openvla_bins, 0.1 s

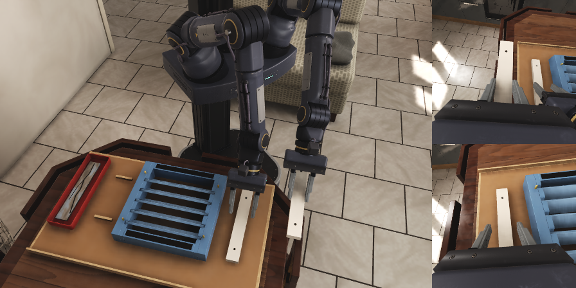R 78 201 1071, -14 98 17, -97 -17 18, 56. L 229 143 992, -15 98 12, -97 -17 17, 35. Base. Camera 1749, -2 -67 -74

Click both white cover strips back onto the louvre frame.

127 135 131 128 128 128 129 128 128 128 128 128 128 59 128 128 128
